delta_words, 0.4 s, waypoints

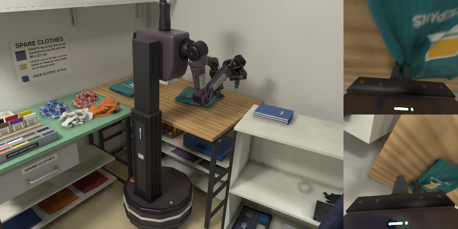R 463 675 1872, 9 94 33, -99 12 -7, 0. L 367 832 2085, 17 96 21, -73 -2 69, 7. Base. Camera 1661, 1 43 90, 100 -2 0

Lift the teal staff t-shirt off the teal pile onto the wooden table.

R right 1 open 1 L right 4 down 2 near 3 open 27 B500500500
